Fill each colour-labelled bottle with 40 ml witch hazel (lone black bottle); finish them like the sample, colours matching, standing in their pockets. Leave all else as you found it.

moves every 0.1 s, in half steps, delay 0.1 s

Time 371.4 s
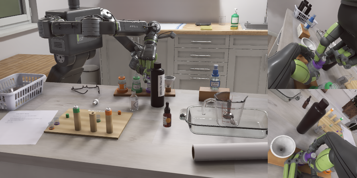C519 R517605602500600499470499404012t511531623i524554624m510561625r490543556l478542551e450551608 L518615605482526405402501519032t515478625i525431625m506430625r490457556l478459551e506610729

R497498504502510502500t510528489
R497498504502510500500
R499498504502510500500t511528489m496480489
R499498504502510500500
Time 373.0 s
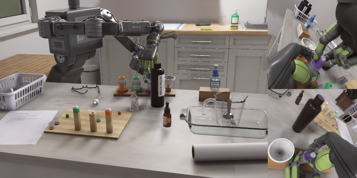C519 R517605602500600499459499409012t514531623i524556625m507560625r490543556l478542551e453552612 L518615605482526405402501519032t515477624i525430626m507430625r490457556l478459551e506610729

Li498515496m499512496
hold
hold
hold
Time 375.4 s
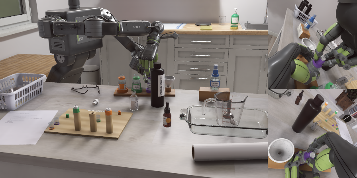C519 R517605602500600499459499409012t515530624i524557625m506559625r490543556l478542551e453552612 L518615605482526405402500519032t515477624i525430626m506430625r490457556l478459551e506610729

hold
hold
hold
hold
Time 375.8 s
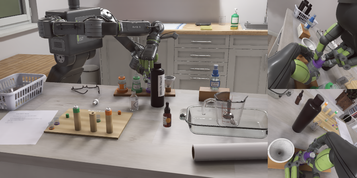C519 R517605602500600499458499409012t515530624i524557625m507559625r490543556l478542551e453552612 L518615605482526405402500519032t515477624i525430626m506430625r490457556l478459551e506610729

hold
hold
hold
hold
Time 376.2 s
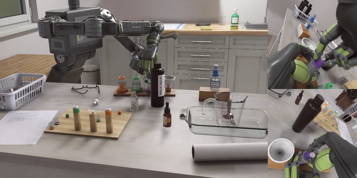C519 R517605602500600499458499409012t515530624i524557625m507559625r490543556l478542551e453552612 L518615605482526405402500519032t515477624i525430626m506430625r490457556l478459551e506610729

hold
hold
hold
hold
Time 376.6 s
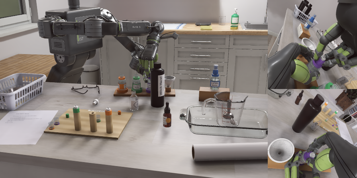C519 R517605602500600499458499409012t515530624i524557625m507559625r490543556l478542551e453552612 L518615605482526405402500519032t515477624i525430626m506430625r490457556l478459551e506610729

hold
Rt508528489
hold
hold
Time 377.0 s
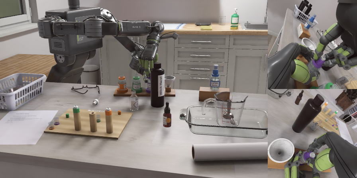C519 R517605602500600499458499409012t515530624i524557625m507559625r490543556l478542551e453552612 L518615605482526405402500519032t515477624i525430626m506430625r490457556l478459551e506610729

hold
hold
hold
hold
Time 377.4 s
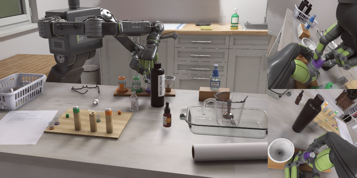C519 R517605602500600499459499409012t515530624i524557625m507559625r490543556l478542551e453552612 L518615605482526405402500519032t515477624i525430626m506430625r490457556l478459551e506610729

hold
hold
hold
hold
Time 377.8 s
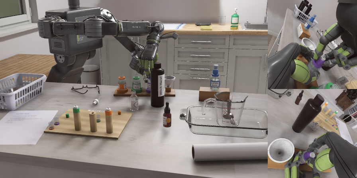C519 R517605602500600499459499409012t515530624i524557625m507559625r490543556l478542551e453552612 L518615605482526405402500519032t515477624i525430626m506430625r490457556l478459551e506610729

hold
hold
hold
hold
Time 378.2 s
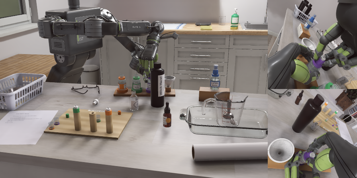C519 R517605602500600499459499409012t515530624i524557625m507559625r490543556l478542551e453552612 L518615605482526405402500519032t515477624i525430626m506430625r490457556l478459551e506610729

hold
hold
R498498502500490500500t507524491i496486494m499486493
R498498502500482500500t503511497i498494498m499494497
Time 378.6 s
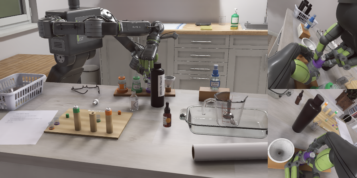C519 R517605602500600499459499409012t515530624i524557625m507559625r490543556l478542551e453552612 L518615605482526405402500519032t515477624i525430626m506430625r490457556l478459551e506610729

R498498500500486500500t500499500i500501500m500501500
Rt499497500i501502500m500503500
Rt500495500i500504500m501505500
R498498502500498500500t500489500i501514500m501513500r500499504l500499503
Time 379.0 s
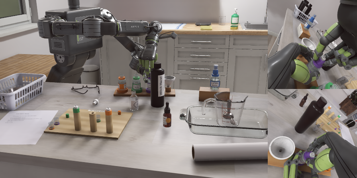C519 R517605602499600499467499406016t515528624i525559626m506561625r490543556l478542551e451551610 L518615605482526405402500519032t515477624i525430626m506430625r490457556l478459551e506610729

R498498502t500493501i499515500m500514500
R498496500i499509500m500510500r500498507l501498506
R498484500t500501500m499502500l500499503
R496470500t500501500m500498500r500501503l500500503
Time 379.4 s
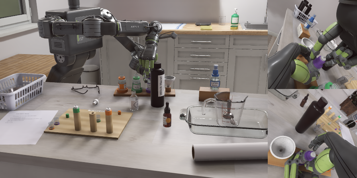C519 R517605602499600499468499405038t515520624i525573626m507573625r490542559l478541554e451551610 L518615605482526405402501519032t515477624i525430626m506430625r490457556l478459551e506610729

R494452497r500500502l500500502e494470499
R491442491500498500500r500500502e490452497
R481450478500492500500r500499503e475456481
R467466460500484500500r500500501l501500501e456476455
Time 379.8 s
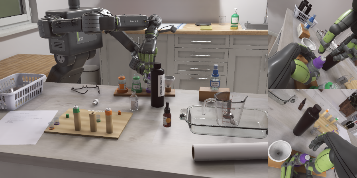C519 R516596601500600499469499405036t515521624i524573626m507573625r490541564l478540558e450545609 L518615605482526405402501519032t515477624i525430626m506430625r490457556l478459551e506610729

R450482438502474500500r500499501e433494430
R438490421502468500500e414498420
R431496412500466500500l500499501e402498423
R431498412500464500500e399498434
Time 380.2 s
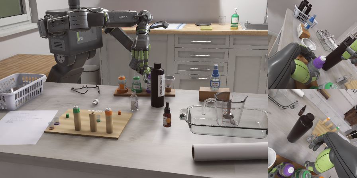C519 R509591591500600499483499402036t515521624i524573626m507573625r490540566l479540559e436541595 L518615605482526405402501519032t515477624i525430626m506430625r490457556l478459551e506610729

R431498416500464500500
R433496415500466500500
R433496415500466500500
R433498415500466500500
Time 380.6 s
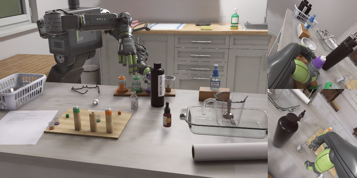C519 R492591569500600499513499401036t515521624i524573626m507573625r490540566l478539560e413542582 L517615605482526405402501519032t515477624i525430626m506430625r490457556l478459551e506610729

R433498415500466500500e405510481
R433498415500466502500e408510489
R433496415500466500500e419516494
R435496415500466500500e427516499
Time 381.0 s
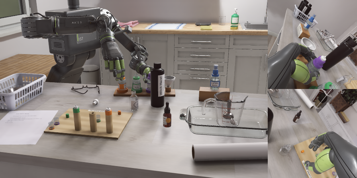C519 R477591550500600500538500407036t515521624i524573626m507573625r490540566l478539560e391544578 L517615605482526405402501519032t515477624i525430626m506430625r490457556l478459551e506610729

R433496415500464500500e440514501
R433496417500464500500e448512504
R433498415500466500500
R435498415498466500500
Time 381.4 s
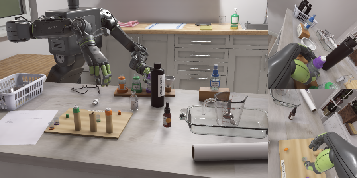C519 R462591531500600501561500420036t515521624i524573626m507573625r490540566l478539560e376548578 L517615605482526405402501519032t515477624i525430626m506430625r490457556l478459551e506610729

R435498417498464500500
R438502421500464500500
R450516436500466500500
R464528456498470500500
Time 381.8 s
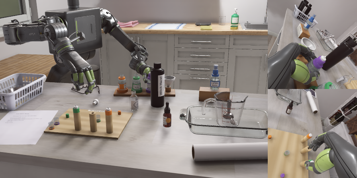C519 R448592512500600501579500439036t515521624i524573626m507573625r490540566l478539560e375550578 L517615605482526405402501519032t515477624i525430626m506430625r490457556l478459551e506610729

R479530478498478500500
R491524495498488500500
R498512502498494502500
hold
